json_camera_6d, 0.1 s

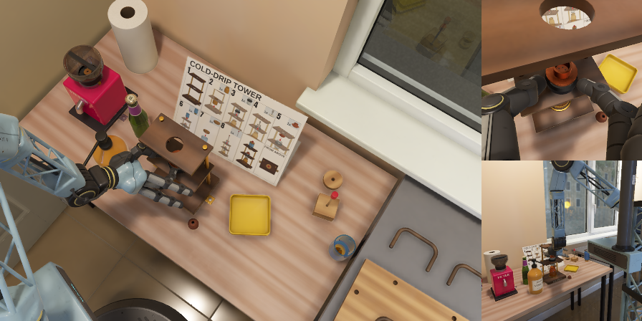R -220 8 1361, 66 -19 73, 56 78 -30, 44, tips 0 -35 176, 30 124 158, 0 33 178, -30 124 158. Base. Camera 1505, 3 -37 -93
{"arm": {"position": [-0.220, 0.008, 1.361], "rotation": [0.508, -0.601, -0.617, 0.557, 0.776, -0.298], "gripper": 0.044, "thumb": [0.000, -0.035, 0.176], "index": [0.030, 0.124, 0.158], "middle": [0.000, 0.033, 0.178], "ring": [-0.030, 0.124, 0.158]}, "base": [0.000, 0.000, 0.000]}

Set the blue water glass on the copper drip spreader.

{"arm": {"position": [-0.240, 0.023, 1.353], "rotation": [0.516, -0.596, -0.616, 0.548, 0.782, -0.297], "gripper": 0.044, "thumb": [0.000, -0.035, 0.176], "index": [0.030, 0.124, 0.158], "middle": [0.000, 0.034, 0.178], "ring": [-0.030, 0.125, 0.157]}, "base": [0.000, 0.000, 0.000]}
